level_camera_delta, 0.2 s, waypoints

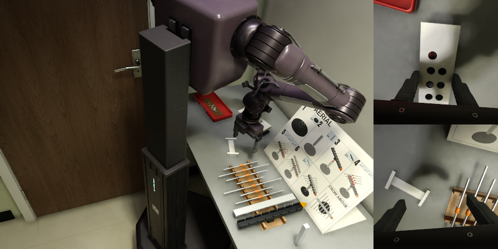R 269 936 938, -1 100 0, 60 1 -80, 102. L 349 980 1148, 0 100 0, 81 0 59, 53. Base. Camera 1025, 2 67 74, 100 -3 0

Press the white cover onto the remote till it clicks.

R500500500500500500500 L497509497499500501490 B500500500
